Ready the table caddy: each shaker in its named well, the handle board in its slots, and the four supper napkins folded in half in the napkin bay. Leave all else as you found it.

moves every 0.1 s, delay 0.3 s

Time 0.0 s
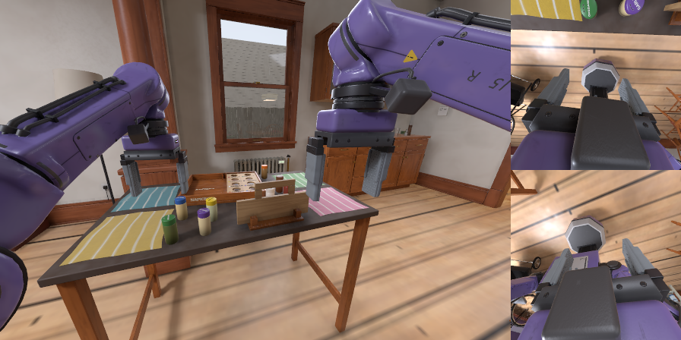C517 R535531315500600500599500516094e583521262 L444542341500600500599500516094e438532270 E492517

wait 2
L500498500
Re504499502 L500497500e500497500
L500495500e500494500
R500501500e509497505 L500492500e499490499
Re511496506 L500490500e500489499
Re512495507 L500488500e500488500
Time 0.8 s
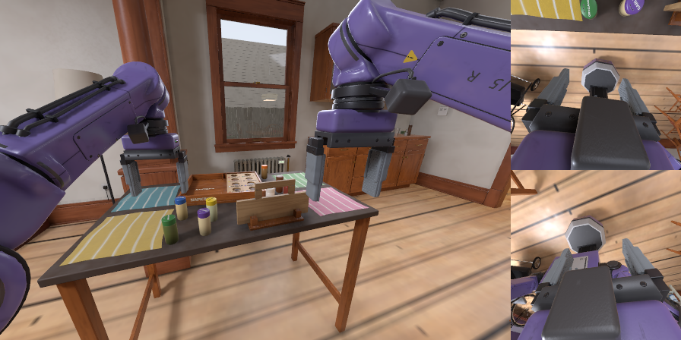C517 R535531315500600500599500516094e583521262 L444542341500600500599500516094e438533270 E492517

Re513494507 L500486500e500486500
Re514493508 L500484500e500484500
Re515492509 L500482500e500482500
Re516491509 L500480500e500480500
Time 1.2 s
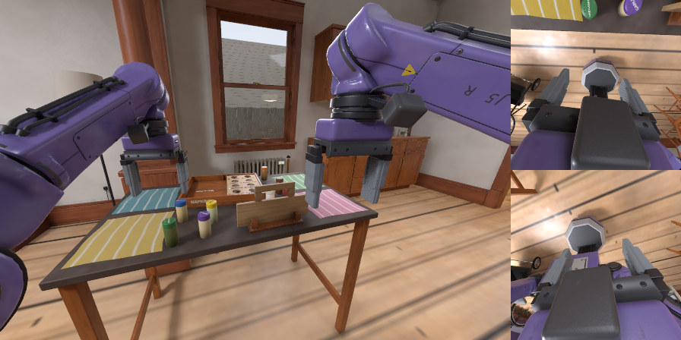C517 R535535315500600500599500516094e585523264 L444542341500600500599500516094e438533270 E492517

Re516490509 L500478500e500478500
Re516489510 L500476500e500477500
Re516488510 L500475500e500475500
Re516488510 L500474500e500474500
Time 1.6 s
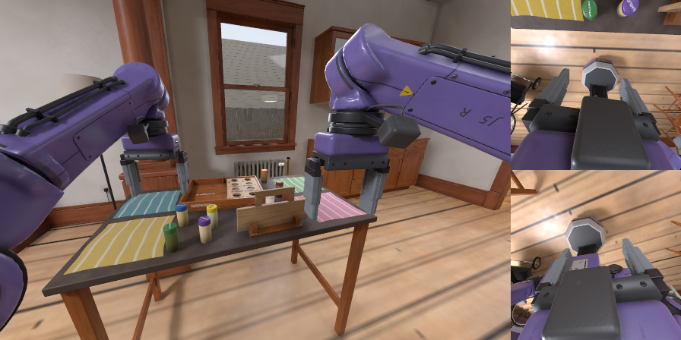C517 R535541315500600500599500516094e591526267 L444542341500600500599500516094e438532270 E492517

Re516487509 L500473500e500473500
Re515486509 L500471500e501473501
Re515486509 L500469500e501473502
Re514485509 L500468500e501472502
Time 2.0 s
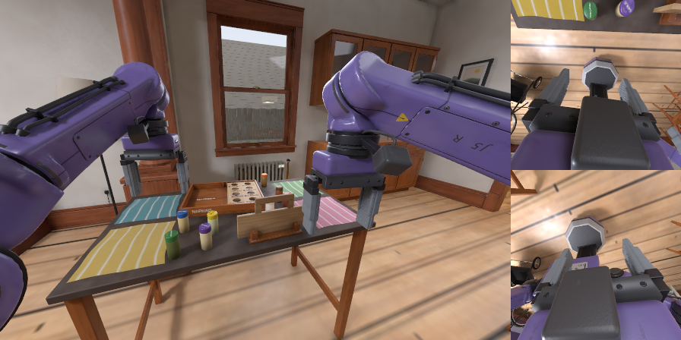C517 R535547315500600500599500516094e594530269 L444542341500600500599500516094e438533270 E492517

Re514485509 L500468500e501471502
Re513485508 L500467500e501470500
Re513484508 L500467500e501469500
Re512484508 L500466500e501468500
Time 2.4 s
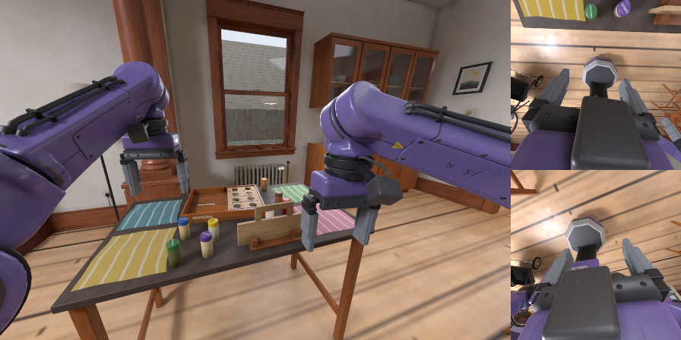C517 R535557315500600500599500516094e600535273 L444542341500600500599499516094e438533271 E492517

Re512483507 L500465500e500467500
Re511483507 L500465500e500467500
Re510483507 L500465500e500467500
Re510483507 L500466500e500467500
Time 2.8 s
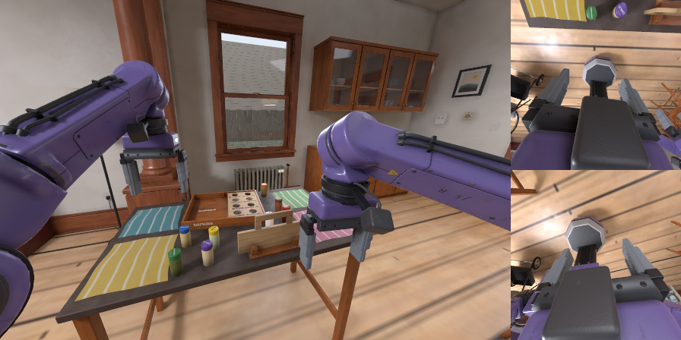C517 R535567315500600500599500516094e604539275 L444541341500600501599500516094e438533271 E492517

Re509483506 L500466500e500467500
Re509482506 L500467501e500468500
Re508482506 L500467501e500468500
Re508482506 L500468500e499468500
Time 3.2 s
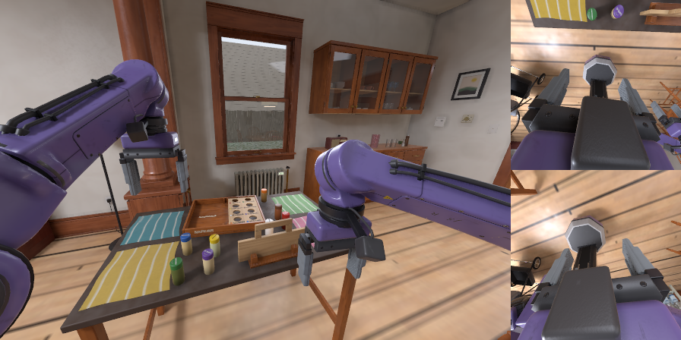C517 R535576315500600500599500516094e606544277 L444541341500600501599499516094e438534271 E492517

Re507482505 L500468500e499468500
Re507482505 L500470500e498468500
Re506482505 L500471500e498468499
Re506483505 L500472500e498468498
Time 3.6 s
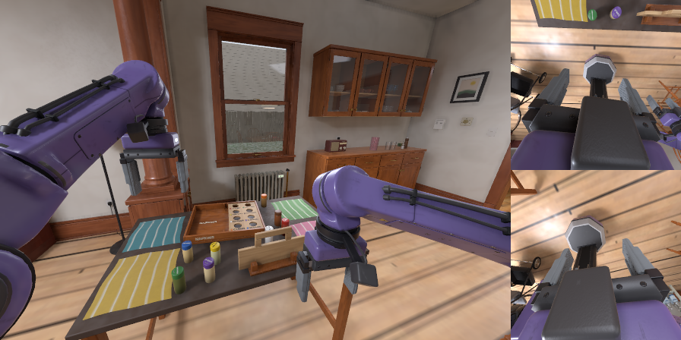C517 R535586315500600500599500516094e608549279 L444541341500600501599500516094e438534271 E492517

Re505484504 L500474500e499470498
R500499500e504485504 L500475500e499473499
Re504487503 L500477500e500477500
Re503488503 L500479500e500479500
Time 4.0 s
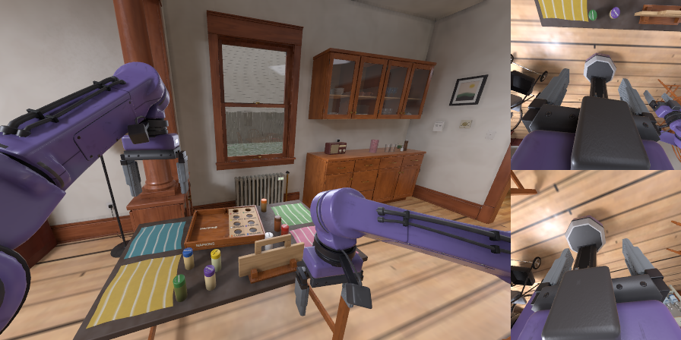C517 R535596315500600500599500516094e611553281 L444542341500600500599500516094e438532270 E492517

Re503489503 L499481500e500481500
Re502490502 L500483500e500483500
Re502491502 L500484500e500485500
L500486500e500487500
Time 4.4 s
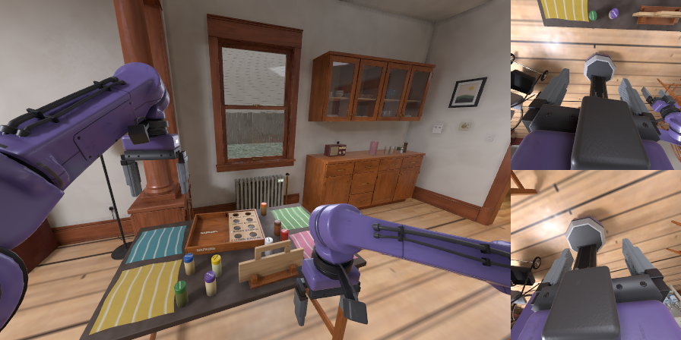C517 R535603315500600500599500516094e612555282 L444542341500600500599500516094e438532270 E492517

R500499499 L500488500e500489500
L500491500e500491500
L500493499e500493499
R500499500 Le500495499
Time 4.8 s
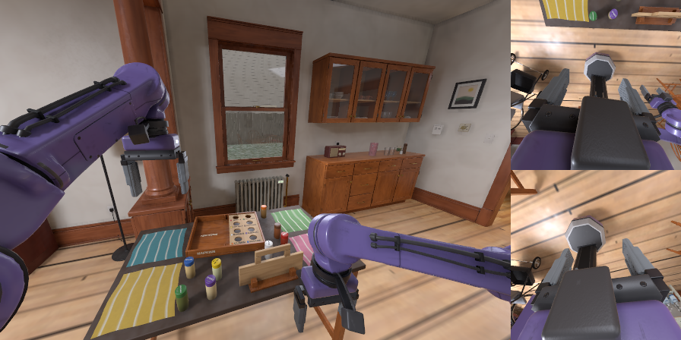C517 R535607315500600500599500516094e612557283 L444542341500600500599500516094e438532270 E492517

hold
hold
L499499500
hold
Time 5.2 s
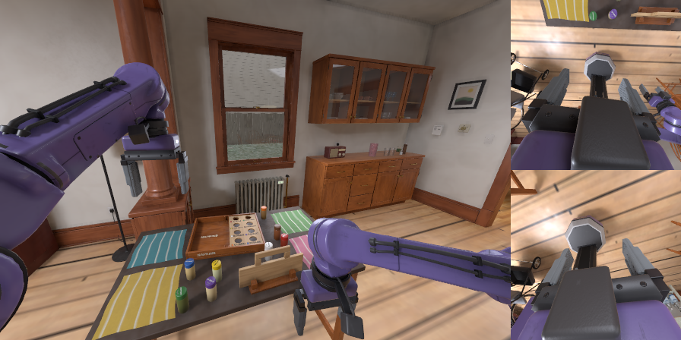C517 R535609315500600500599500516094e612558283 L444542341500600500599500516094e438532270 E492517

hold
hold
hold
B502500498
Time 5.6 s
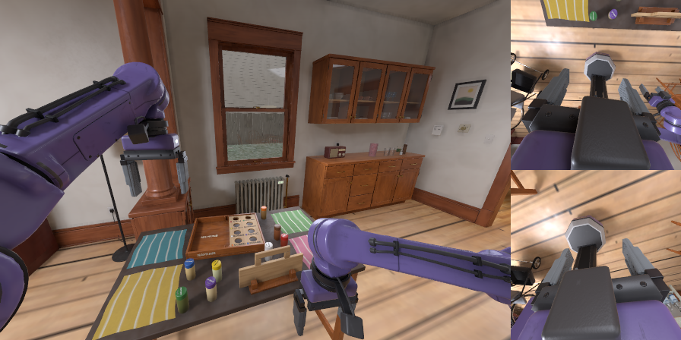C517 R535609315500600500599500516094e612558283 L444542341500600500599500516094e438532270 E492517

B510500489
B524499474
L501501503 B539499458
R502502505 L503503507 B552498445
B560497436
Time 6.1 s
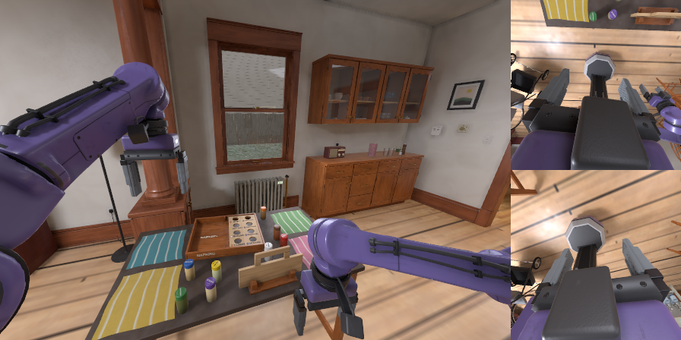C517 R535608316500600500599500516094e613558284 L444542341500600501599499516094e438533271 E492517

L502502504 B566496428
B567495428
B566496431
B560496437
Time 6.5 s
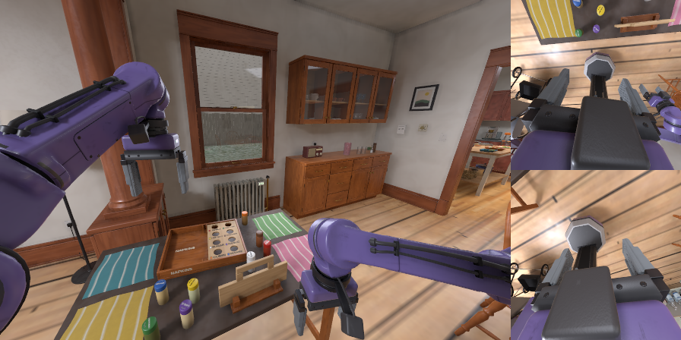C517 R535608315500600500599500516094e613558283 L444542341501600500599499516094e438533270 E492517

B551497448
B538498459
B524499476
B510499492
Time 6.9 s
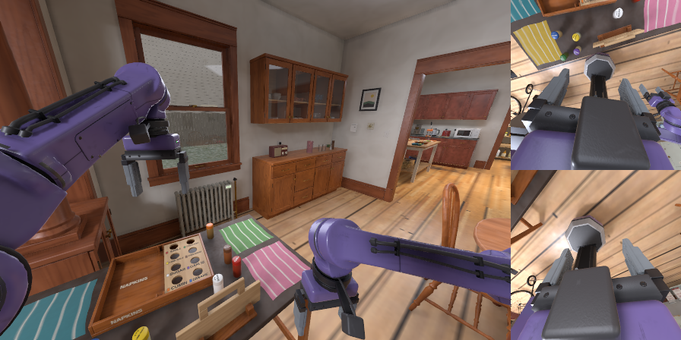C517 R535609315500600500599500516094e614558282 L444542341500600500599500516094e439533273 E492517

R498498496 L498497493 B504499506
L497498495 B506500518
B513500530
L497502504 B519500541
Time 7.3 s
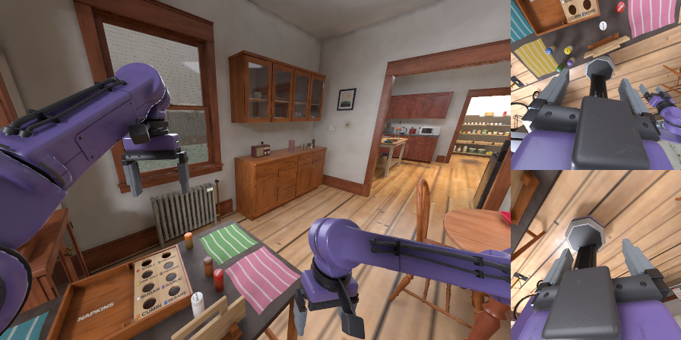C517 R535609315500600500599500516094e612558281 L444542341500600500599500516094e438533269 E492517

R498502505 B524501552
B528501563
B532502572
B535502578
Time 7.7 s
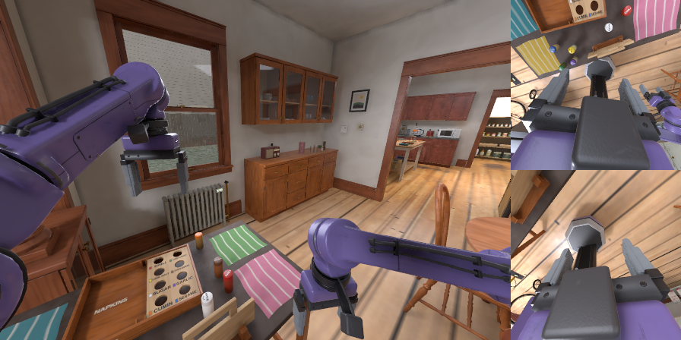C517 R535609315500600500599500516094e610558286 L444542341500600500599500516094e436532270 E492517

L497500500 B537502584
B539503587
R499500501 B540503590
L498500499 B540503591
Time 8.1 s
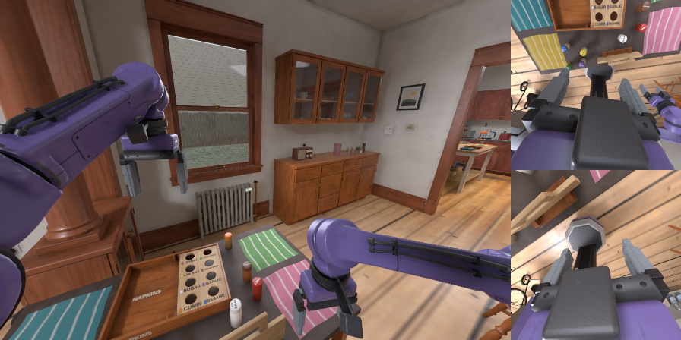C517 R535608316500600500599500516094e612558284 L444542341500600500599500516094e437532270 E492517

B539503588
B538503586
L500499498 B536503581
B533503574
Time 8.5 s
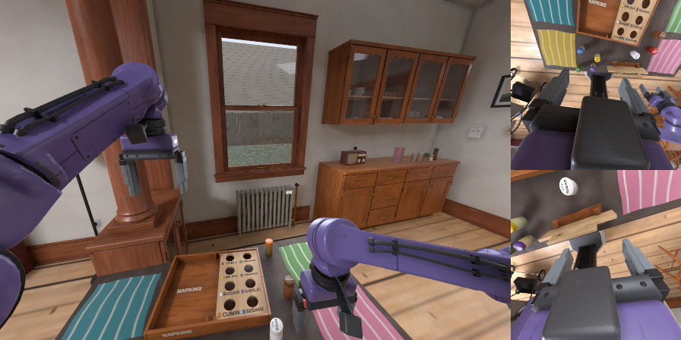C517 R535609315500600500599500516094e609558288 L443542341500600500599500516094e435532269 E492517

B529502565
B525502555
R501499498 L501499498 B521502545
B516501534
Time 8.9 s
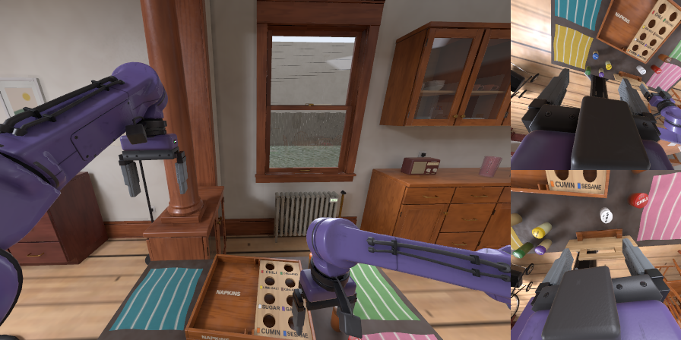C517 R535609315500600500599500516094e610557286 L443542340500600500599500516094e436532269 E492517

L502499499 B510501520
R502500499 B505501509
R503500498 L504499498
hold
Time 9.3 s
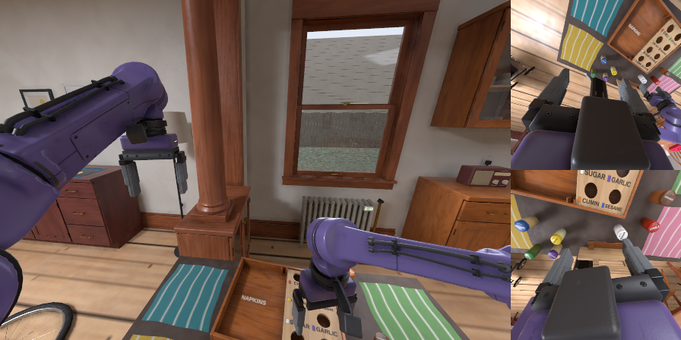C517 R535609315500600500599500516094e612558283 L444542341501600500599499516094e438532269 E492517

hold
hold
L499500501
hold
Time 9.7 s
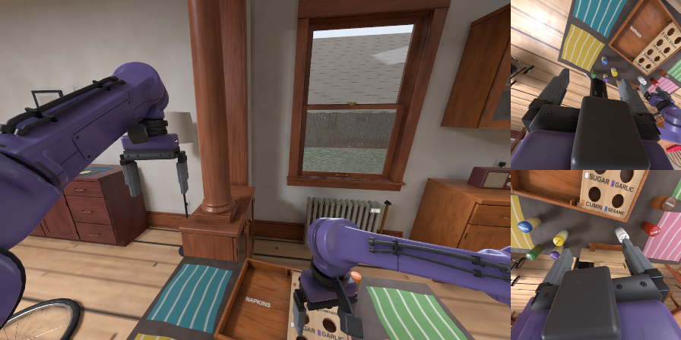C517 R535609315500600500599500516094e612558283 L444542341500600500599499516094e437532270 E492517

hold
hold
hold
hold
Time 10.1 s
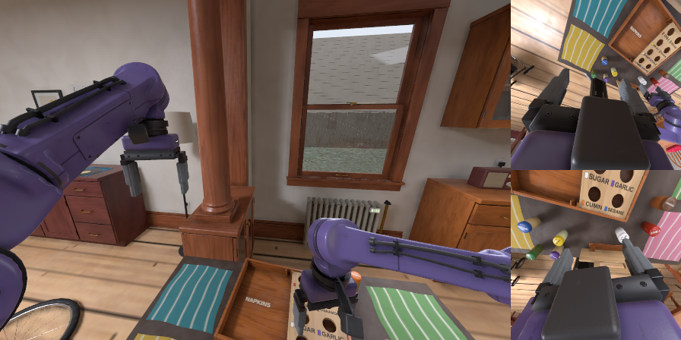C517 R535609315500600500599500516094e613558283 L444542341500600500599500516094e438532270 E492517

B500500500 E499501
E493516
E480545
E465581
E453609
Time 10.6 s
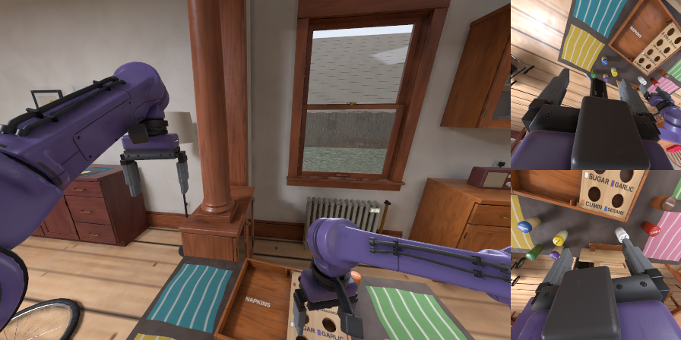C517 R535609315500600500599500516094e612558283 L444542341500600500599500516094e438532270 E491517

E448621
E451612
E463584
hold
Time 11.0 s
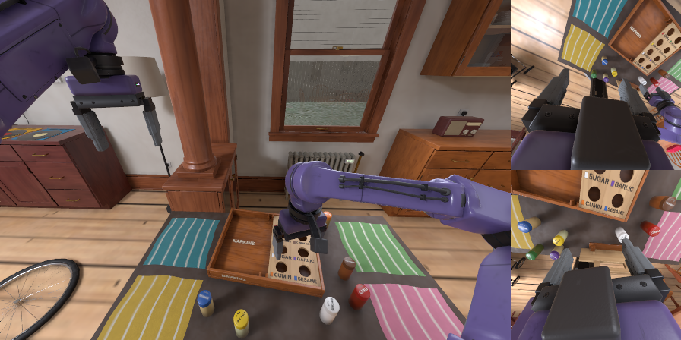C538 R520600322500600500595500532094e602550302 L426534332500600500595500532094e432524261 E482538

hold
hold
hold
hold
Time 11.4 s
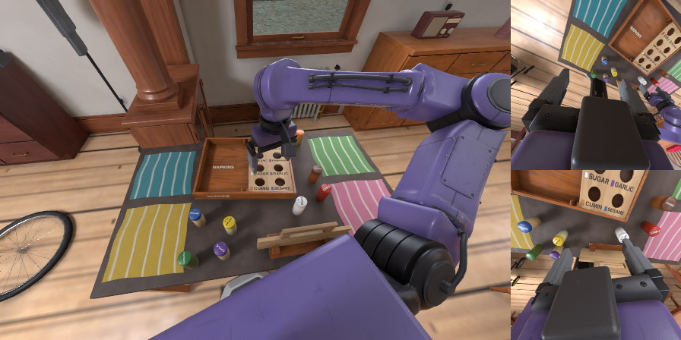C554 R509595327500600500590500543094e592544317 L414528325500600500590500543094e428518256 E475554

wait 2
R494502495500499500470
R488503489
R480506482500498500500
R473508476500497500500
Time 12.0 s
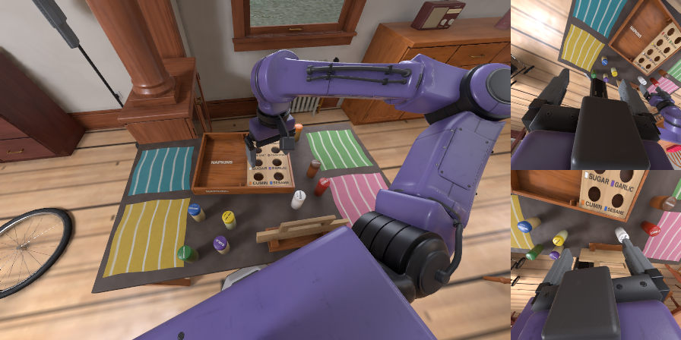C555 R508595327500600500590500544086e591544318 L413528325500600500590500544094e428518255 E475555

R466510470500496500500e468487511
R461511465500495500500e460486513
R457512462500495500500
R455513460500494500500
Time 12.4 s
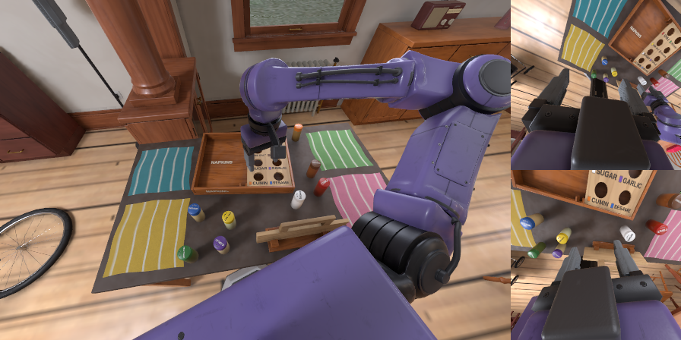C555 R501597321500600500589500546064e585540320 L413528325500600500590500544094e428518256 E475555

R453514459500494501500e445486509
R453514458500494501500e442489507
R453514458499494501500e440492504
R453514458499495501500e439493501
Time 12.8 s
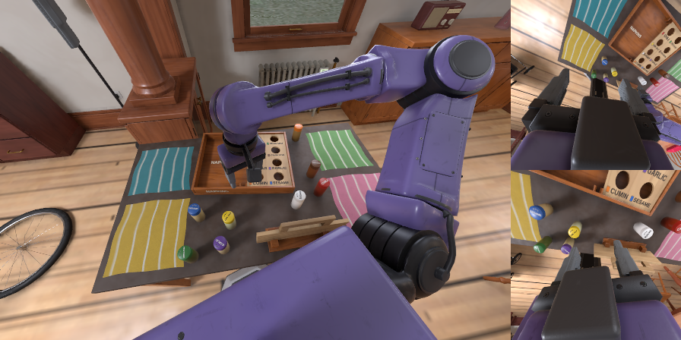C555 R488600309501600500586499551064e570535323 L413528325500600500590500544094e428518255 E475555

R453514458499495501500e438495497
R452513458500495501500e437497494
R453514457500494501500e437499490
R453514458500494501500e438502487
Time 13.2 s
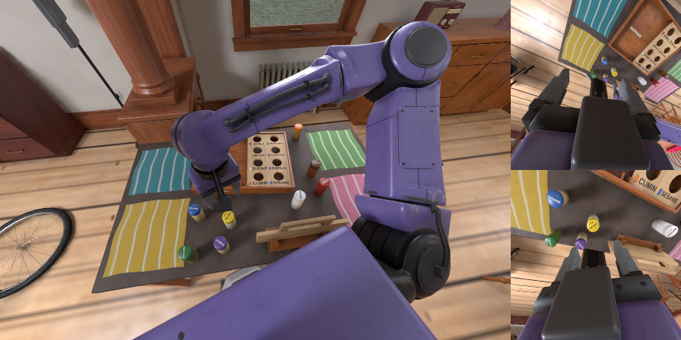C555 R474605297501600500583499556064e552532324 L413528325500600500590500544094e428518255 E475555

R454517459500493501500e439506485
R455521461500492501500e442511485
R460528465e446515485
R466535470e452518486
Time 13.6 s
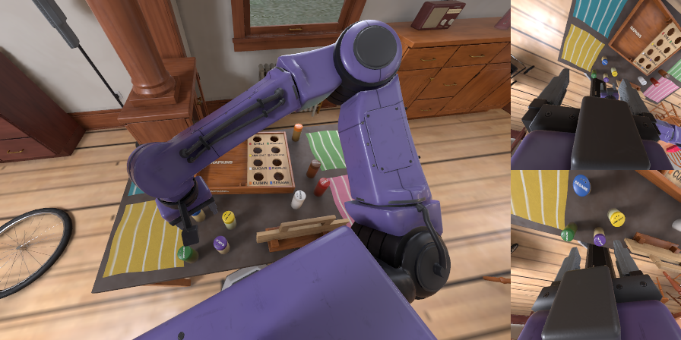C555 R461609284501600500579499561064e533532320 L413528325500600500590500544094e428518256 E475555

R474539477e462520490
R482540484
R489538491
R494534496
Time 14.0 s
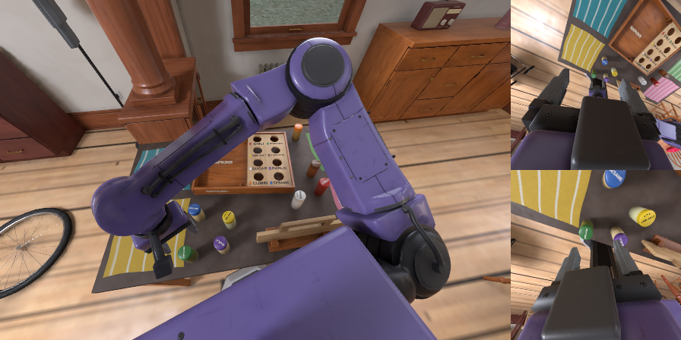C555 R451617275501600500576499565064e521535317 L413528325500600500590500544094e428518256 E475555

R497529498
R499523499
R500515500
R500508500
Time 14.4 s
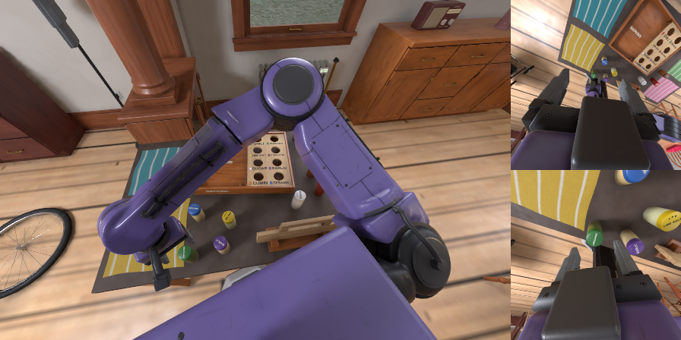C555 R447628272500600500576500565064e512541314 L413528325500600500590500544094e428518256 E475555

hold
hold
hold
R500507500e498507503
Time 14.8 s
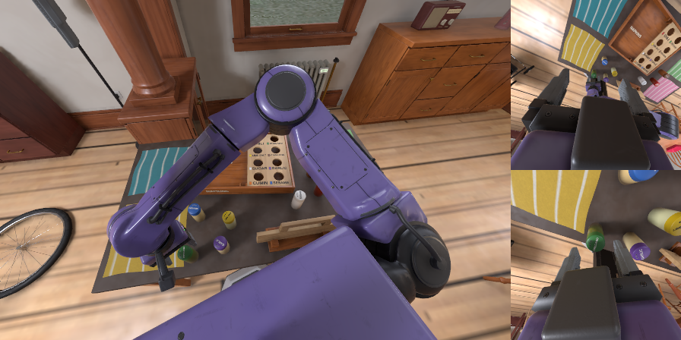C555 R447633271500600500576500565064e510543314 L413528325500600500590500544094e428518256 E475555

R500515500
R501525500
R501531500499499500500
R501532500
R501531500e492518501
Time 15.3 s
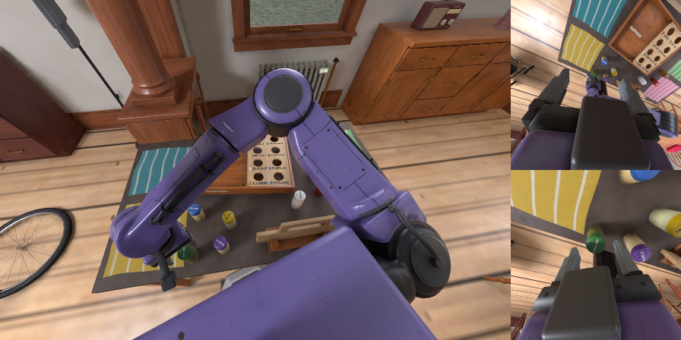C555 R447635272500600500576500565064e510544315 L413528325500600500590500544094e428518255 E475555

R500526500e493515500
R500521500500500500500e494514500
R500513500e496509500
hold
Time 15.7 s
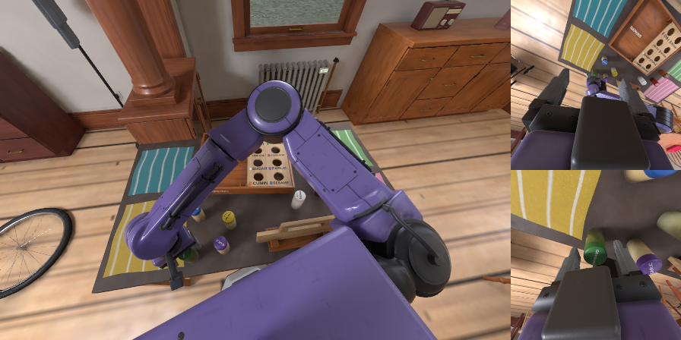C555 R447645272500600500575500566064e508549315 L413528325500600500590500544094e428518255 E475555

R500503500
hold
hold
hold
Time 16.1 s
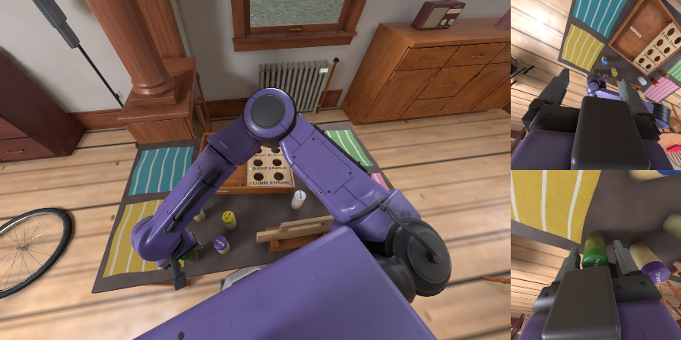C555 R447649272500600499576500566064e506552315 L413528325500600500590500544094e428518255 E475555

R500500500500500500495
hold
R500500500500500500495
hold
R500499500500500500495
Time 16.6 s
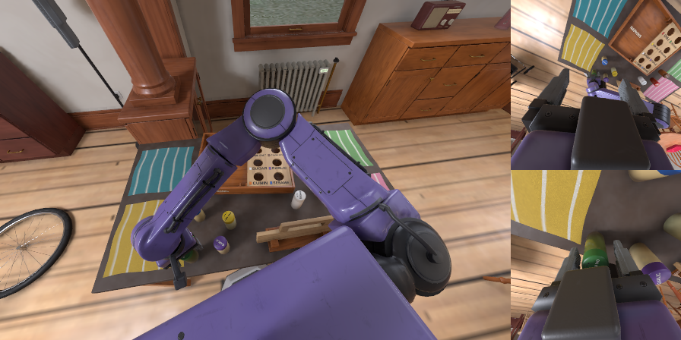C555 R447649272500600500576500566059e506553315 L413528325500600500590500544094e428518255 E475555

hold
R501499500500500500495
R501500500
R501500500500500500495
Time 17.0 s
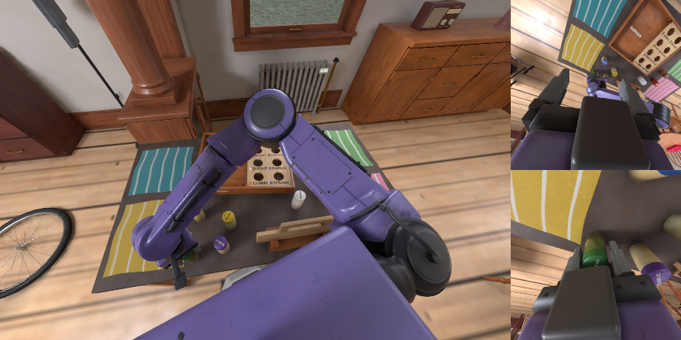C555 R447649272500600499576500566049e506553315 L413528325500600500590500544094e428518255 E475555

R500500500
R500500500500500500495
hold
hold
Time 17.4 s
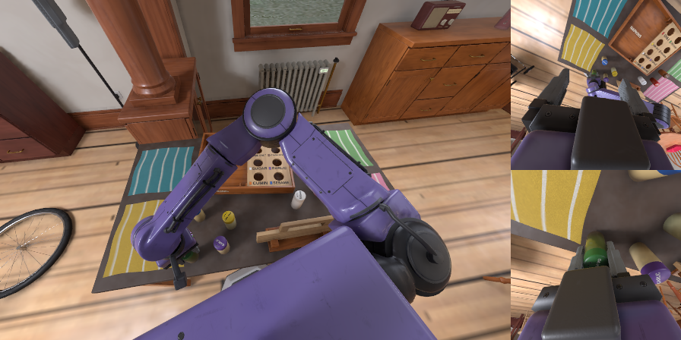C555 R447649272500600499576500566039e506552315 L413528325500600500590500544094e428518256 E475555

hold
R500492500
R500483500
R500471500e507485500
R500461500e511480500
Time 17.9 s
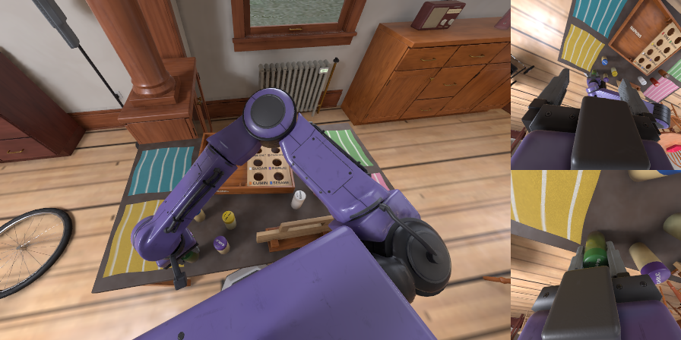C555 R447649272500600499576500566039e506552315 L413528325500600500590500544094e428518255 E475555

R501450501e514476500
R502443503501500499500e518472500
R508439513e528471504
R516441526e537473510
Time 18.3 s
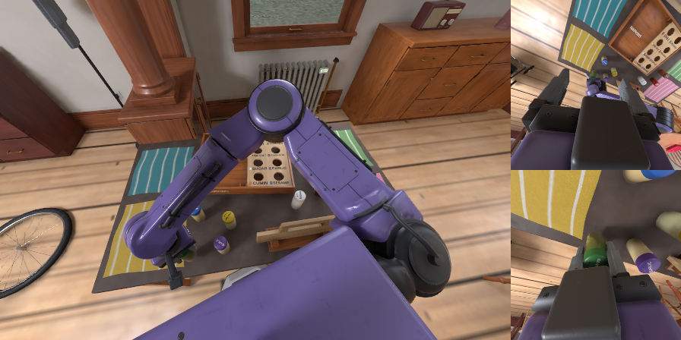C555 R447641272500600499576500566039e508549315 L413528325500600500590499544094e428518255 E475555

R525454542e549481519
R533470555e556490524
R538485564e559500526
R540494568e561505525
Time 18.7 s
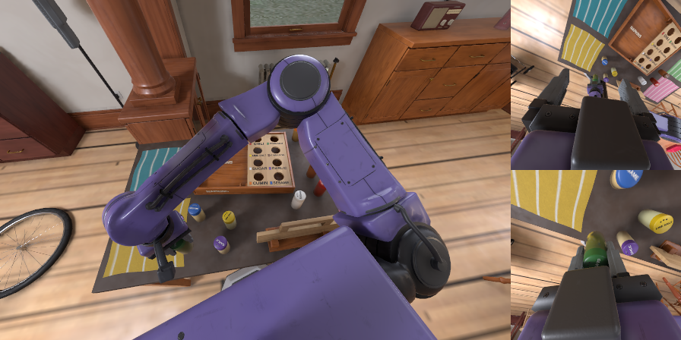C555 R450623276500600500576500565039e515541317 L413528325500600500590499544094e428518256 E475555

R541498569e561509522
R541500569e560512519
R542501569e559514515
R542501570e557515511
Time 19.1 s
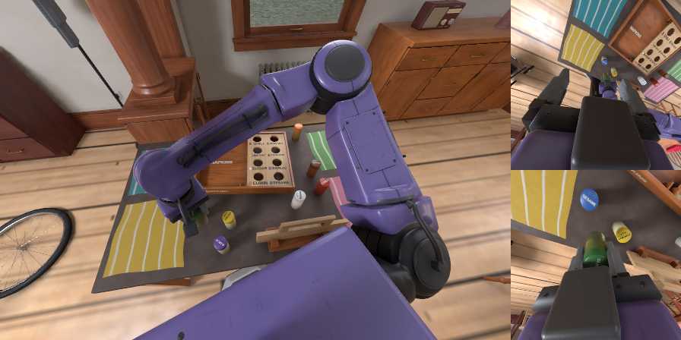C555 R461617297500600500575500566039e536539326 L413528325500600500590500544094e428518255 E475555

R542501570e554516507
R542501570e551516504
R542501570e547517502
R542501570e542516500
